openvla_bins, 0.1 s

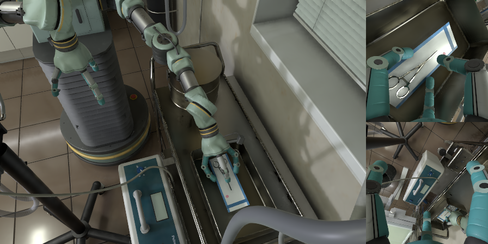R -290 -105 818, 0 59 81, 96 -24 17, 142, tips 0 -82 147, 71 41 147, -71 41 147. L 139 175 914, 35 91 23, 7 22 -97, 56, tips 0 29 144, 38 -13 146, -37 -13 146. Camera 1612, 0 -59 -80

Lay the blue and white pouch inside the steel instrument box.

128 128 128 128 128 128 255 128 128 128 128 128 128 128 128 128 127 130 130 128 128 128 74 128 128 128 128 128 128 128 128 128
